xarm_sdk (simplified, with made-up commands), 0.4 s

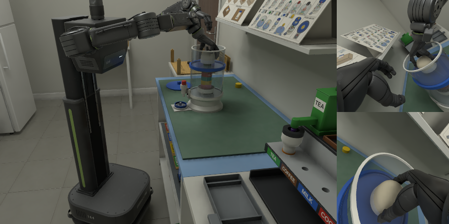R 540 220 287, 0 1 -100, 96 27 1, 73, tips 12 -2 105, 20 85 106, 5 82 105, -8 34 52, -18 33 47. L 482 380 393, 31 -20 -93, -78 50 -37, 48, tips 13 -9 104, 20 -69 105, 5 -70 105, -9 -34 56, -18 -33 50. Base. Camera 814 -1079 603, -32 84 -43, 94 35 -1
right.set_servo_cartesian([540.3, 220.4, 286.7, 179.7, -0.4, 105.4])
right.set_gripper_position(768)
right.move_thumb(11.7, -2.2, 105.2)
right.move_index(20.0, 84.6, 105.8)
right.move_middle(5.3, 81.7, 105.1)
right.move_ring(-8.0, 33.6, 52.1)
right.move_little(-17.7, 33.1, 47.5)
left.set_servo_cartesian([482.0, 379.7, 393.3, -158.1, -0.2, -122.7])
left.set_gripper_position(503)
left.move_thumb(12.7, -9.1, 104.4)
left.move_index(20.0, -69.2, 105.2)
left.move_middle(5.5, -69.7, 105.1)
left.move_ring(-8.6, -33.9, 55.6)
left.move_little(-18.1, -32.9, 50.0)
base.move(0.0, 0.0, 0.0)

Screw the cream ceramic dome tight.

right.set_servo_cartesian([541.3, 219.4, 286.0, 179.8, -0.2, 154.6])
right.set_gripper_position(793)
right.move_thumb(12.4, -4.2, 105.1)
right.move_index(20.0, 85.2, 106.3)
right.move_middle(5.3, 85.4, 105.0)
right.move_little(-17.5, 33.1, 47.6)
left.set_servo_cartesian([482.6, 378.3, 393.3, -158.2, -0.1, -122.7])
left.set_gripper_position(506)
left.move_thumb(12.9, -8.8, 104.4)
left.move_index(20.1, -69.0, 105.2)
left.move_middle(5.5, -69.8, 105.1)
left.move_ring(-8.6, -33.8, 56.1)
left.move_little(-17.9, -32.9, 50.1)
